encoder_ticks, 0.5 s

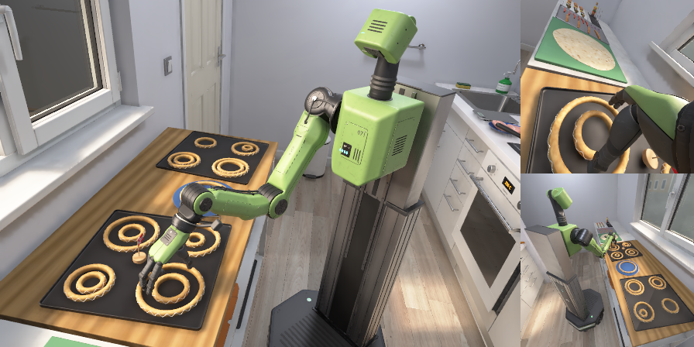R joints 33 -4 85 -81 -5, 646 -118 48, 0 0 -100, 99 11 0, 96, tips 15 -16 122, 21 109 122, 4 110 123, -12 53 116. Torso joints 700. Base. Camera 928 519 758, -58 -65 -49, -77 63 7
2425,2006,3014,1123,1989,96,15,-16,122,21,109,122,4,110,123,-12,53,116,700,0,0,2048

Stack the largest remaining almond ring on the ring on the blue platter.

2407,2004,2992,1173,1989,96,15,-15,122,21,110,122,4,110,123,-10,42,109,700,0,0,2048
